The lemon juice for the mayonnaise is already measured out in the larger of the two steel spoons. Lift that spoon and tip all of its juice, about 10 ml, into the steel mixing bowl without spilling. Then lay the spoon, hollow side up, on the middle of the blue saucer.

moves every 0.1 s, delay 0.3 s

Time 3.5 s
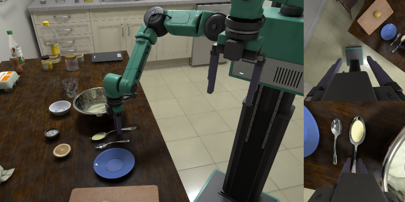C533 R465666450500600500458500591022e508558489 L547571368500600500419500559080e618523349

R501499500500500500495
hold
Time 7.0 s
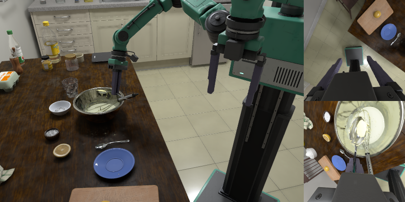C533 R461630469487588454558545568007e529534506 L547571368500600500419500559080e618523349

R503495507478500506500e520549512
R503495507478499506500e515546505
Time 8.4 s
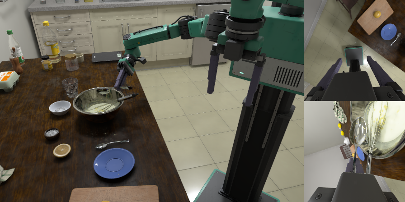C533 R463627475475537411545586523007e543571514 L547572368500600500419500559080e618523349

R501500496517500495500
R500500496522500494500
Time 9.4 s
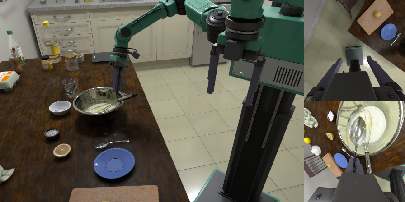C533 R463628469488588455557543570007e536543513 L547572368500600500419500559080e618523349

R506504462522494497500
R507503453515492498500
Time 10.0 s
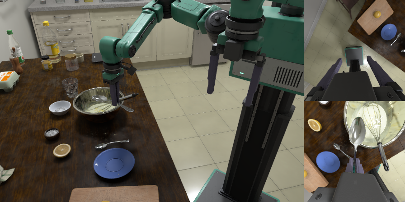C533 R466630446500600499547501588007e516543499 L546572368500600500419500559080e618523349

R507527449499490501500
R506533452500490501500
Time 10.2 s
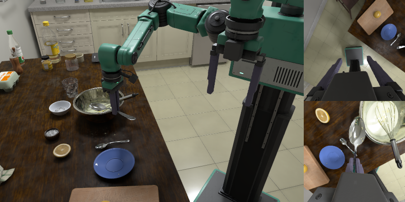C533 R467632434500600501540499592007e511550493 L546572368500600500419500559080e618523349

R505537456500491501500
R505539463499493501500
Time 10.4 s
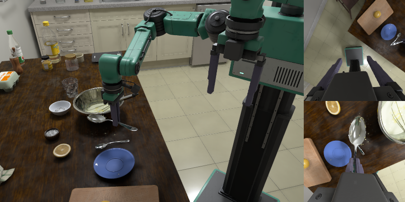C533 R469638422500600500532500595007e506558487 L547571368500600500419500559080e618523349

R504537472499494501500
R503527485
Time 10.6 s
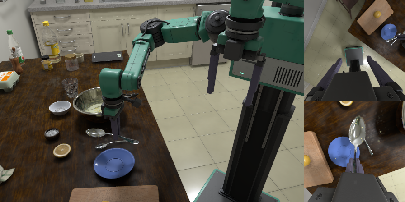C533 R470646412500600501525499597007e504566479 L546572368500600500419500559080e618523349

R501516496e500505491
R500507501
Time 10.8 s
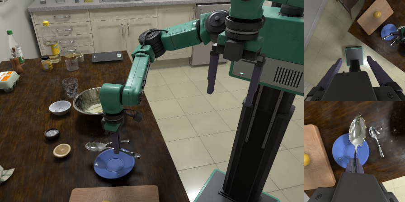C533 R471654404500600501520499598007e503574471 L546572368500600500419500559080e618523349

R500502501
hold
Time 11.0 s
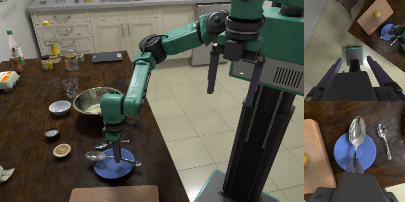C533 R471660401499600501518500598007e504578466 L546572368500600500419500559080e618523349

hold
hold
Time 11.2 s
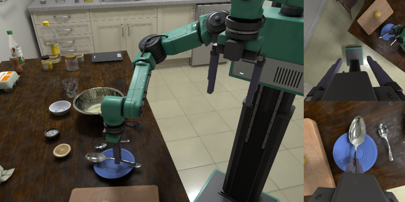C533 R471661401499600500519500598007e503578465 L547571368500600500419500559080e618523349

R501499500500499500515
hold
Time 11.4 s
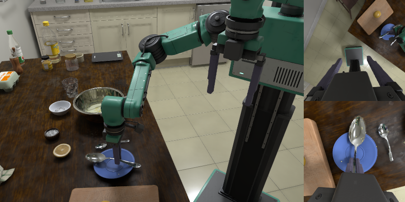C533 R471661401499600500519500598007e503578465 L547571368500600500419500559080e618523349

hold
hold
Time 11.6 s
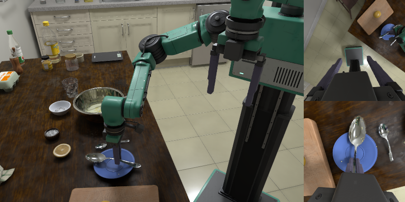C533 R471661401499600500518500598007e503578465 L547572368500600500419500559080e618523349

hold
hold
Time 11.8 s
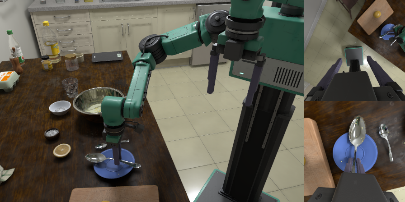C533 R471661401499600500518500598022e503578465 L547572368500600500419500559080e618523349

R502496501
R502492501
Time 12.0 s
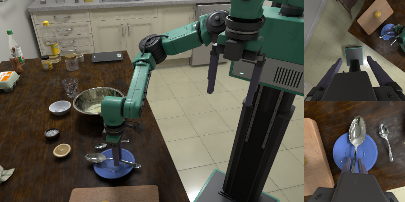C533 R471661401499600500518500598022e503578465 L546572368500600500419500559080e618523349

R501486500500501501528
R501478500
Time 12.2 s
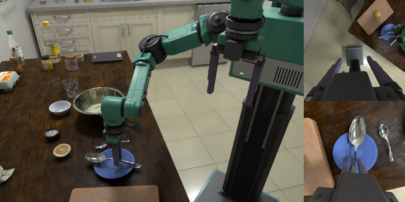C533 R471661401499600500518500598022e503578465 L546572368500600500419500559080e618523349

R501471500500500500500
R501467501
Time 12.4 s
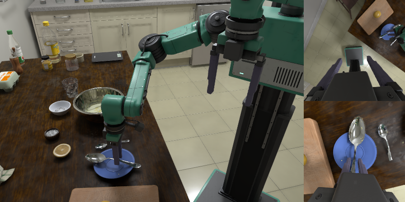C533 R471659401499600500518500598022e503577466 L546572368500600500419500559080e618523349

R502468500
R502472501
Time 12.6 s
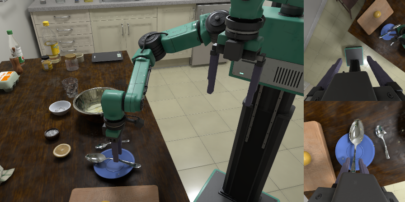C533 R471654401498600500518500598043e503576467 L546572368500600500419500559080e618523349

R501479500
R501486500
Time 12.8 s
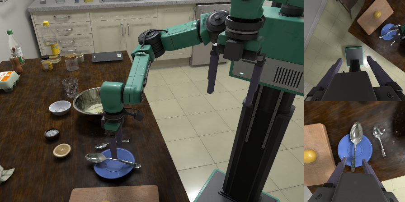C533 R471647401498600500518500598050e502573468 L547572368500600500419500559080e618523349

R501491500
hold
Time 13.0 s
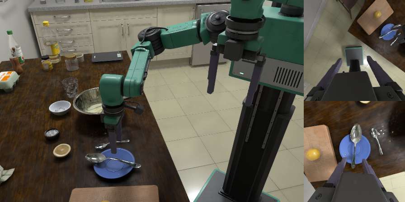C533 R471641402498600500518500598050e502571469 L547572368500600500419500559080e618523349

hold
hold
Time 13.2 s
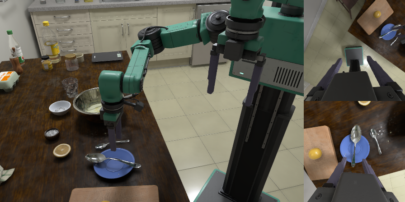C533 R471639401498600500518500598050e502571470 L547572368500600500419500559080e618523349

hold
hold
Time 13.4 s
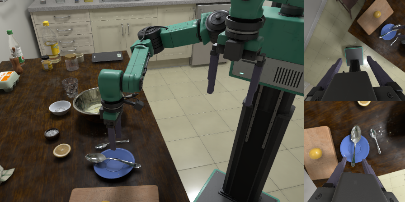C533 R471639401498600500518500598050e502570470 L546572368500600500419500559080e618523349

hold
hold
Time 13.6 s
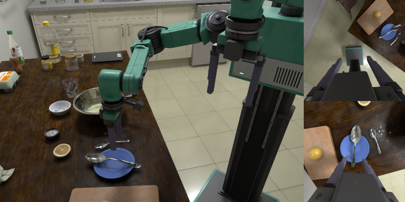C533 R471639401499600500518500598050e502570470 L547572368500600500419500559080e618523349

hold
hold
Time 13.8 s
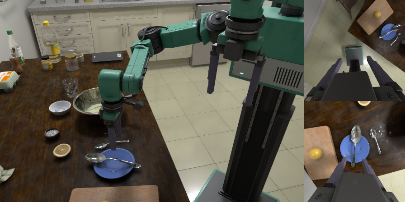C533 R471639401499600500518500598050e502570470 L547572368500600500419500559080e618523349

hold
hold
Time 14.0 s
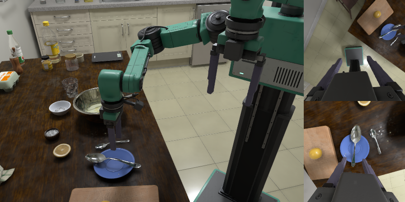C533 R471639401499600500518500598050e502570470 L547572368500600500419500559080e618523349

hold
hold
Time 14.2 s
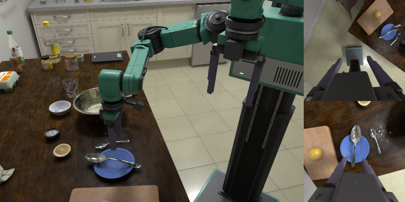C533 R471639401499600500518500598050e502570470 L547572368500600500419500559080e618523349

hold
hold
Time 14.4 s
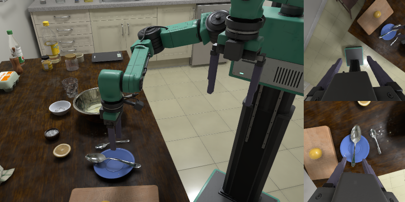C533 R471639401499600500518500598050e502570470 L547572368500600500419500559080e618523349

hold
hold
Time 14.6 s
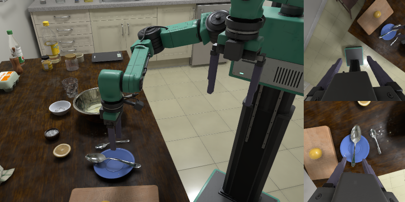C533 R471639401499600500518500598050e502570470 L547572368500600500419500559080e618523349

done
